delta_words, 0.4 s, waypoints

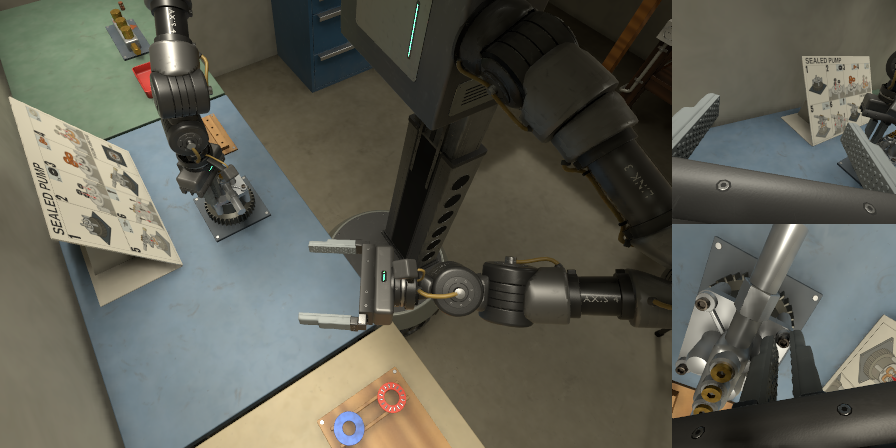R -272 750 549, 0 100 0, -29 0 -96, 12. L -30 564 256, -99 7 8, 8 5 100, 110. Base. Camera 868, 1 84 54, 100 -1 0

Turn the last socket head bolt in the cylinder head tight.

R right 0 ccw 22 close 11 L right 0 B500500500
